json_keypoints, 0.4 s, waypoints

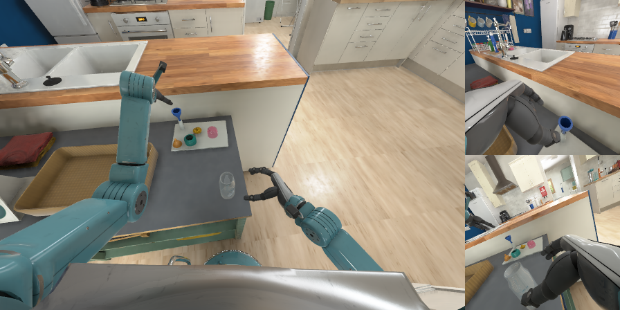R 377 -53 129, 19 88 -43, 98 -22 -1, 84, tips 15 -2 124, 21 96 126, 4 96 125. L 668 290 241, 56 -24 -79, -38 -92 1, 42, tips 15 -8 125, 15 -86 126, 6 -44 74. Base. Camera 152 2 604, 58 1 -81, 2 -100 0
{"right": {"points": [354.2, -159.6, 180.1, 326.4, -42.2, 129.6, 427.6, -64.6, 128.5], "thumb": [15.0, -2.4, 124.4], "index": [21.1, 96.1, 125.8], "middle": [4.1, 96.4, 125.3]}, "left": {"points": [600.5, 317.9, 336.6, 655.9, 261.0, 241.4, 679.5, 318.2, 241.0], "thumb": [15.2, -7.9, 124.6], "index": [14.7, -85.8, 125.5], "middle": [6.1, -43.7, 73.9]}, "base": [0.0, 0.0, 0.000]}

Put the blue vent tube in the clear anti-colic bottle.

{"right": {"points": [353.5, -159.9, 147.4, 326.2, -42.3, 97.0, 427.8, -64.7, 97.1], "thumb": [15.2, -3.1, 124.3], "index": [21.1, 96.3, 125.3], "middle": [4.1, 96.6, 125.3]}, "left": {"points": [599.9, 317.4, 303.8, 655.8, 261.1, 208.6, 679.1, 318.2, 208.5], "thumb": [15.2, -7.6, 124.6], "index": [14.7, -86.0, 125.5], "middle": [6.1, -43.7, 74.0]}, "base": [0.0, -0.3, 0.000]}
